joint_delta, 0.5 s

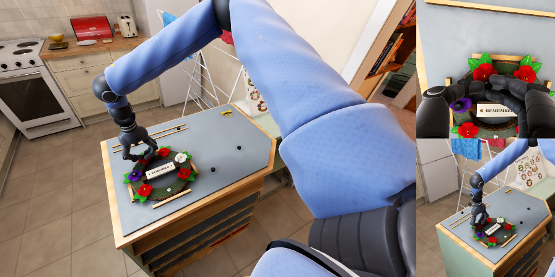R joints 109 17 -123 102 -64 11 -98, 746 -48 66, 1 -7 -100, 0 -100 7, 5, tips 0 -14 158, 15 16 161, -15 11 159. Torso joints 660. Base. Camera 131 -44 682, 64 -35 -68, -48 -88 0

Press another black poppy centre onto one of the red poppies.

R498496500490500504495495t500508495i500489494m500496498 B500500500
